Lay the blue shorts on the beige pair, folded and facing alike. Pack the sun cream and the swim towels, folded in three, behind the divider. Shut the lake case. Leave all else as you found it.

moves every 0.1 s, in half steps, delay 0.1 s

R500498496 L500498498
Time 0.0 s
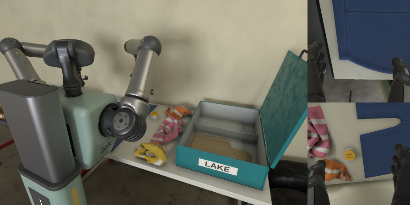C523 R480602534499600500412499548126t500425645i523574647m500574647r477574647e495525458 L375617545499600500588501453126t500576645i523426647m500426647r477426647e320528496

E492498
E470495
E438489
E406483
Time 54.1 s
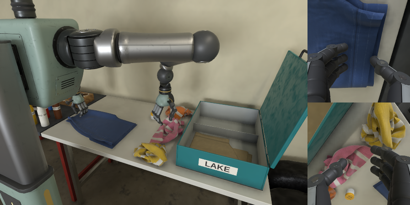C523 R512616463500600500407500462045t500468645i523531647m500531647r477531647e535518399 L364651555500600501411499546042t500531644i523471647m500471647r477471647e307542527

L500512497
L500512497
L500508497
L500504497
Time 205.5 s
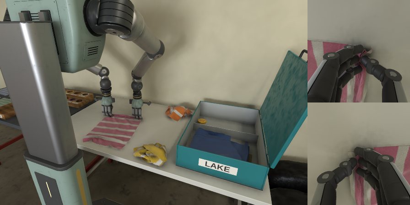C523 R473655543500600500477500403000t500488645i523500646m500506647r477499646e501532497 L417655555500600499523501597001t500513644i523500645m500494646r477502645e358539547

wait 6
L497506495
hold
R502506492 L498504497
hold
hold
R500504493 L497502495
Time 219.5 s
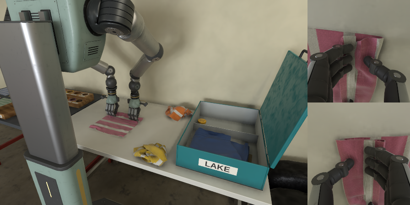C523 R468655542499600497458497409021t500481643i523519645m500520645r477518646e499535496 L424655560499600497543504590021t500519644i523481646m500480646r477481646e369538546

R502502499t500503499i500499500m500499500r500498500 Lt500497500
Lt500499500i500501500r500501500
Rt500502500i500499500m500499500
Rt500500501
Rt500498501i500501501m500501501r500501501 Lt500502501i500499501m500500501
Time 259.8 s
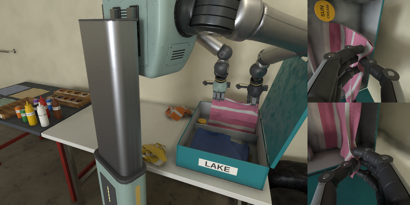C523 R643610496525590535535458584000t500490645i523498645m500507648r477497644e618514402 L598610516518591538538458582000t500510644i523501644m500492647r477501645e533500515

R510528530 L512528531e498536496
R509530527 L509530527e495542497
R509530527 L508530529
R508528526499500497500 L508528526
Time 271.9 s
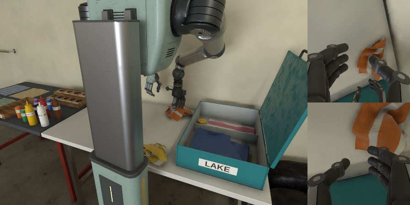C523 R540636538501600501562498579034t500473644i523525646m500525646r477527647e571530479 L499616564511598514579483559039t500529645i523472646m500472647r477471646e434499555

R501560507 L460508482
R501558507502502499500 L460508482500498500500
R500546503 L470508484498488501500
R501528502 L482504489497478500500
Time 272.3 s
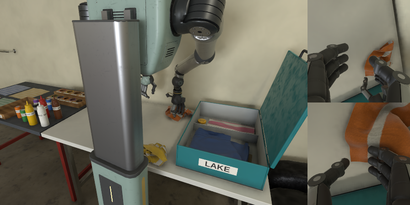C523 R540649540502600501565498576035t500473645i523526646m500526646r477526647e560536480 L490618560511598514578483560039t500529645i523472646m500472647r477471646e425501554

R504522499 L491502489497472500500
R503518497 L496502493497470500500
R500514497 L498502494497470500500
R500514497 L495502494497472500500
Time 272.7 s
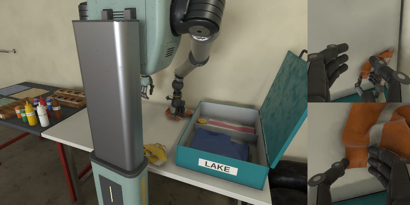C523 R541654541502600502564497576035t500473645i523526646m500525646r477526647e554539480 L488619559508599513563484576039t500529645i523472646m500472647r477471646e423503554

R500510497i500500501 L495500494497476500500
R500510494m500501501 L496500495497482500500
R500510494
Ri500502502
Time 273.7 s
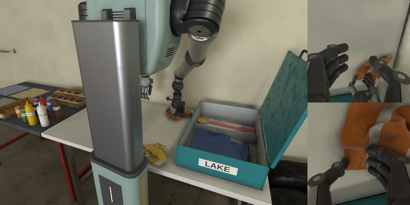C523 R541654542502600503565496576033t500473645i523523646m500523646r477525646e550540480 L487620558507599513550486586039t500529645i523472646m500472647r477471646e423505553

Ri500507503m500506503r500501501
Rm500507502
Ri500508503
Rm500508502
Rt500504500i500499501m500498501r500495500
R502508490t500505500i500496500m500496500r500494499
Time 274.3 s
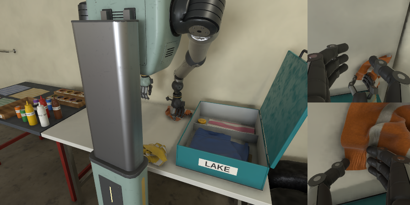C523 R541654542502600504564496576033t500473645i523523646m500524646r477526647e550540480 L487620558507599513550486586039t500529645i523472646m500472647r477471646e423505553

R502508490t500505500i500496500m500495500r500493499
R499508490t500505500i500496501m500496501r500494500
Rt500505500i500497501m500497501r500495500
Rt500505500i500497501m500497501r500495500
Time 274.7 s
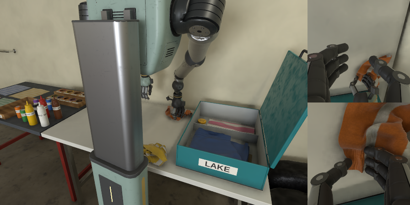C523 R542654543502600504565496576022t500479645i523518646m500518646r477518647e549540480 L487620558507599512550486586039t500529645i523472646m500472647r477471646e423505553

Rt500505500i500497501m500496501r500494500
Rt500505500i500497501r500495500
Rt500505500i500497501m500496501r500495500
Rt500505500i500497501m500496501r500494500
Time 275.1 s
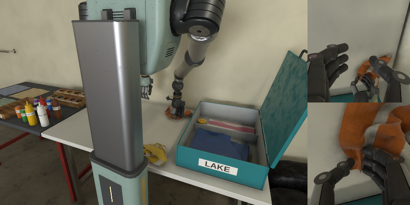C523 R541654543502600504565496576013t500484645i523515646m500515646r477513647e549540480 L487620558507599513550486586039t500529645i523472646m500472647r477471646e423505553

R498506483t500505500i500496501m500501501r500494500
R500504484t500505500i500496501r500494500
R499504487t500505500i500496500r500494500
Rt500505500i500495500m500502500r500494500
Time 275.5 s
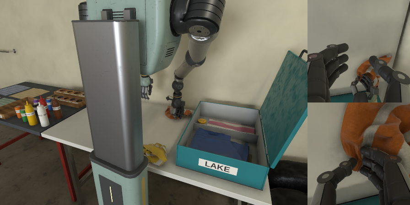C523 R541654543502600503564496576008t500488645i523511647m500514646r477507647e550540480 L487620558507599512550486586039t500529645i523472646m500472647r477471646e423505553

Rt500506500i500495500r500494499
Rt500506499i500495500
Rt500506499i500501500
Rt500506500
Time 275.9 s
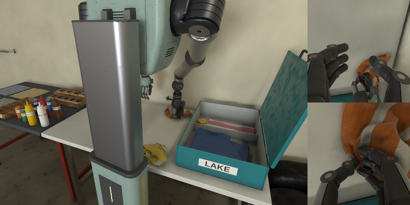C523 R541654543502600503564496576004t500493645i523507646m500514646r477501647e549540480 L487620558507599513550486586039t500529645i523472646m500472647r477471646e423505553

Rt500505498i500498499m500498500r500497499
R502502490t500509496i500494499m500495499r500495498
Rt500512493i500491498m500492498r500493497
hold
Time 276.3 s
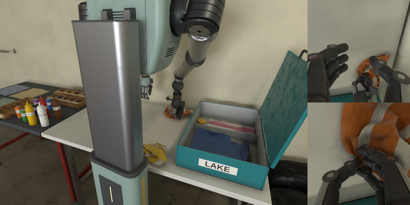C523 R541654542502600503564497576001t500496644i523507646m500515646r477498646e550540480 L487620558507599513550486586039t500529645i523472646m500472647r477471646e423505553

hold
hold
hold
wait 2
R501502492498500501500e490514495
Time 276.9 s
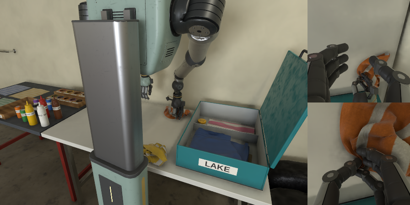C523 R541654542502600503564497576001t500497644i523505646m500515646r477494644e550540480 L487620558507599512550486586039t500529645i523472646m500472647r477471646e423505553

Re492520491
hold
Re496514490
Re501520486
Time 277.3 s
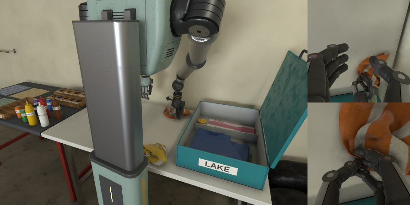C523 R541654543502600503564497577000t500497644i523502645m500515646r477494644e550542479 L487620558507599512550486586039t500529645i523472646m500472647r477471646e423505553

Re501518486 L500498497
Re501518486
Re502520485
Re503522482
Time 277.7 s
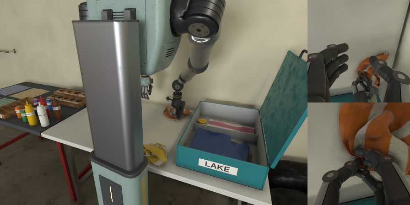C523 R541655542502600503565497576000t500498644i523501645m500516646r477494644e552547475 L487620558507599512550486586039t500529645i523472646m500472647r477471646e423505553

R502500493e500522482
Re497524479
Re496526477
Re493526477
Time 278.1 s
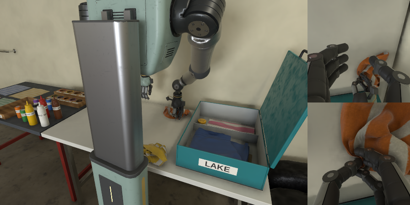C523 R541655542502600502565497576000t500498643i523501645m500516646r477494644e553552470 L487620558507599512550486586039t500529645i523472646m500472647r477471646e423505553

R503502495e490526477
Re487524476
Re485524476
Re482524476
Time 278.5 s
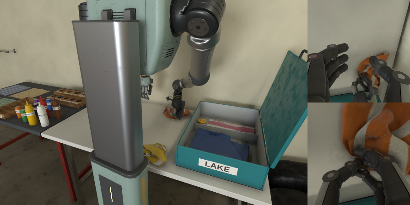C523 R541655542502600502564497576000t500498643i523501645m500516646r477494644e552559464 L487620558507599512550486586039t500529645i523472646m500472647r477471646e423505553

Re480522477
Re479518482
Re477516483
R503502495500500500500e477514486
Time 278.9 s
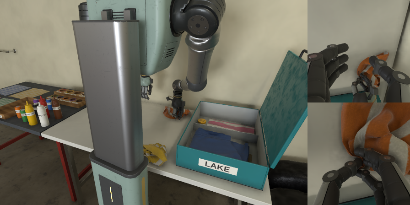C523 R541655542502600502564497576000t500498643i523501645m500516646r477494644e548564459 L487620558507599512550486586039t500529645i523472646m500472647r477471646e423505553

R502498493e478512487
R502484490500498500500e488514484
R502464490502496499500e496516477
R502446487503494497500e498516473
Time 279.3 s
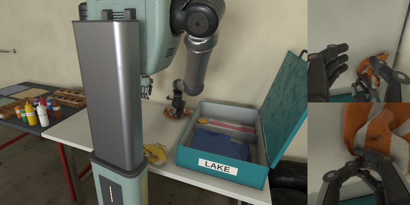C523 R541652541501600502564497577000t500499643i523501644m500516647r477494644e543568454 L487620558507599512550486586039t500529645i523472646m500472647r477471646e423505553

R500434484503492497500
R498428480505492496500
R496430477507492496500
R493430474509490495500
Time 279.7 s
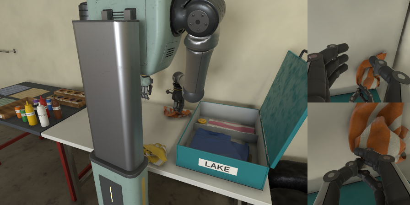C523 R540638538503600506559493581000t500500642i523500644m500517647r477494644e542572446 L487620558507599512550486586039t500529645i523472646m500472647r477471646e423505553

R492430473509490492500
R491430471511492491500
R492432470512492492500
R492432470510490494500
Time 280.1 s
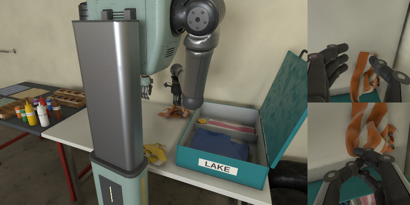C523 R538623532508599515552483584000t500501642i523500644m500517647r477494644e540577437 L487620558507599512550486586039t500529645i523472646m500472647r477471646e423505553

R491434471509492492500
R488434471511492491500
R488432471515492490500
R489434470515496490500e506506476
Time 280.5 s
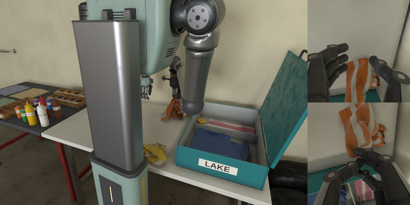C523 R535608526513596524545473585000t500501642i523500644m500517647r477494644e538579429 L487620558507599512550486586039t500529645i523472646m500472647r477471646e423505553

R488432468516496488500e508504479
R488438471515496490500e514504483
R488444474513496491500e516502488
R490454477512498492500e513500494
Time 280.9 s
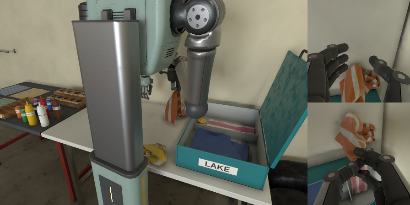C523 R532594520519591536540459582000t500501642i523500644m500517647r477494644e540580424 L487620558507599512550486586039t500529645i523472646m500472647r477471646e423505553

R493464483509498495500e510500496
R496480490505498496500e506500500
R499492496502500499500
hold
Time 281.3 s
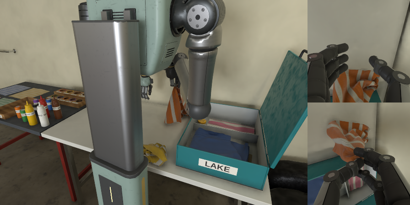C523 R531587517522588542537453580000t500501642i523500644m500517647r477494644e543581422 L487620558507599512550486586039t500529645i523472646m500472647r477471646e423505553

hold
R500500497
hold
hold
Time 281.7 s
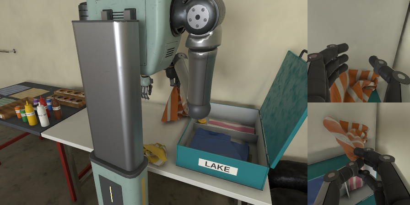C523 R531587518522588541537453580000t500501642i523500644m500517647r477494644e543581422 L487620558507599512550486586039t500529645i523472646m500472647r477471646e423505553

hold
hold
hold
hold
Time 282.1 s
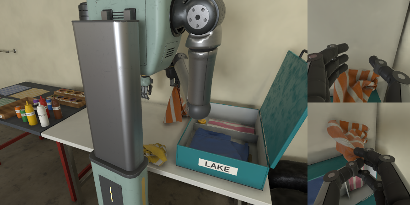C523 R531587518522588541537453580000t500501642i523500644m500517647r477494644e543581422 L487620558507599512550486586039t500529645i523472646m500472647r477471646e423505553

hold
hold
hold
hold
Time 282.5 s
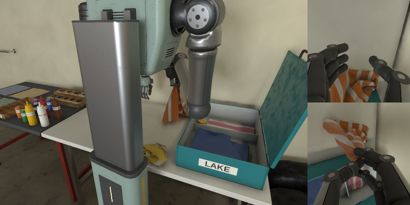C523 R531587518522588541537453580000t500501642i523500644m500517647r477494644e543581422 L487620558507599512550486586039t500529645i523472646m500472647r477471646e423505553

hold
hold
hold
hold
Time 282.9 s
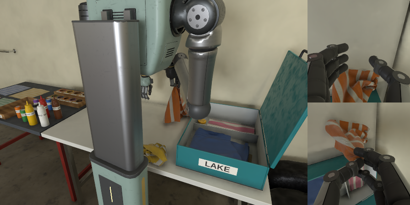C523 R531587518522588541537453580000t500501642i523500644m500517647r477494644e543581422 L487620558507599512550486586039t500529645i523472646m500472647r477471646e423505553

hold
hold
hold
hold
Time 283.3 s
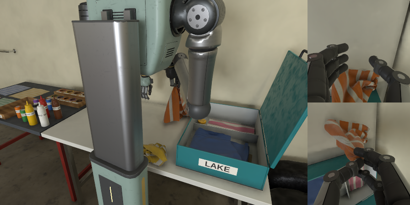C523 R531587518522588541537453580000t500501642i523500644m500517647r477494644e543581422 L487620558507599512550486586039t500529645i523472646m500472647r477471646e423505553

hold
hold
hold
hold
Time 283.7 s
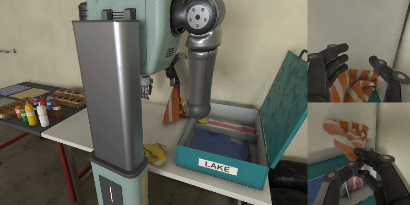C523 R531587518522588541537453580000t500501642i523500644m500517647r477494644e543581422 L487620558507599512550486586039t500529645i523472646m500472647r477471646e423505553

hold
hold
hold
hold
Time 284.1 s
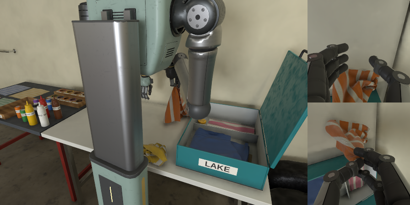C523 R531587518522588541537453580000t500501642i523500644m500517647r477494644e543581422 L487620558507599512550486586039t500529645i523472646m500472647r477471646e423505553

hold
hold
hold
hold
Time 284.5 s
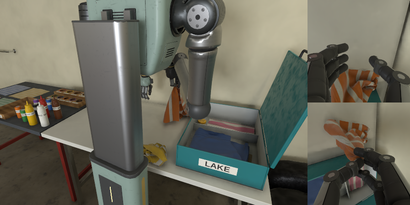C523 R531587518522588541537453580000t500501642i523500644m500517647r477494644e543581422 L487620558507599512550486586039t500529645i523472646m500472647r477471646e423505553

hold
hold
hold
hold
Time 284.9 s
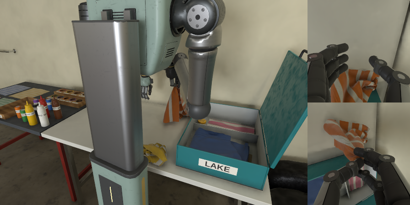C523 R531587518522588541537453580000t500501642i523500644m500517647r477494644e543581422 L487620558507599512550486586039t500529645i523472646m500472647r477471646e423505553

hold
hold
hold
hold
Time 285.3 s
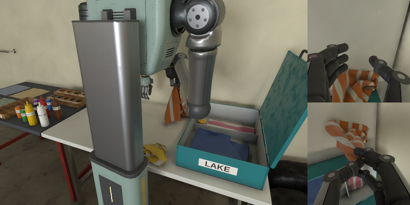C523 R531587518522588541537453580000t500501642i523500644m500517647r477494644e543581422 L487620558507599512550486586039t500529645i523472646m500472647r477471646e423505553

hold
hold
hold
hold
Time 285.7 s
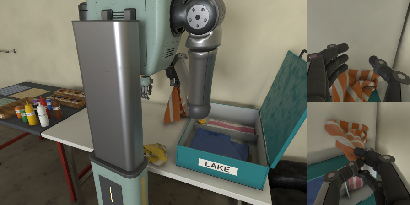C523 R531587518522588541537453580000t500501642i523500644m500517647r477494644e543581422 L487620558507599512550486586039t500529645i523472646m500472647r477471646e423505553

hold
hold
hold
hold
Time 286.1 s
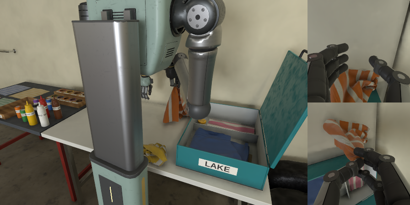C523 R531587518522588541537453580000t500501642i523500644m500517647r477494644e543581422 L487620558507599512550486586039t500529645i523472646m500472647r477471646e423505553

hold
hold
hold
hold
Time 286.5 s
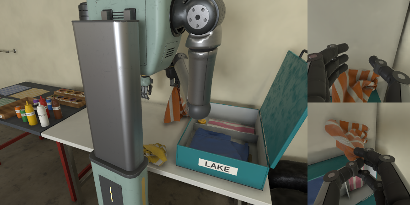C523 R531587518522588541537453580000t500501642i523500644m500517647r477494644e543581422 L487620558507599512550486586039t500529645i523472646m500472647r477471646e423505553

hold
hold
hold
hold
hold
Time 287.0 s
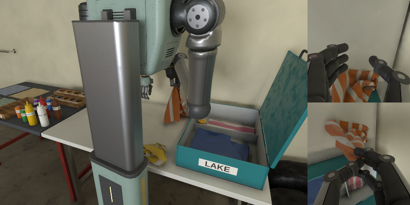C523 R531587518522588541537453580000t500501642i523500644m500517647r477494644e543581422 L487620558507599512550486586039t500529645i523472646m500472647r477471646e423505553

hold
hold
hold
R499500496 L499498496
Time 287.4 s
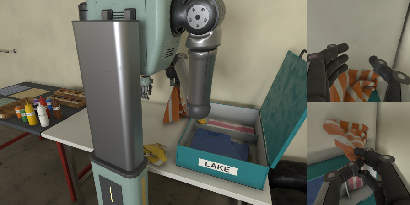C523 R531587518522588541537453580000t500501642i523500644m500517647r477494644e543581422 L487620558507599512550486586039t500529645i523472646m500472647r477471646e423505553

R492508494500502503500 L492500491
R482516492501502507500 L484500485
R474524488502504509500 L474502480
R470530487502506511500 L469502477e480498496
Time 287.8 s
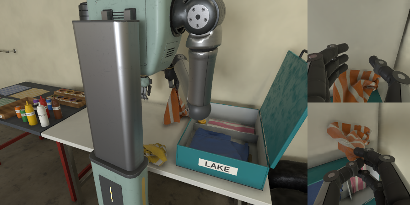C523 R528590517520589541540454580000t500501642i523500644m500517647r477494644e543581421 L485620557507599513550486586039t500529645i523472646m500472647r477471646e421505553

R472538490502508514500 L470502468e480498496
R480542496500510516500 L476502463e479500497
R501542504497514518500 L486504457
R519542513496518520500 L495504451
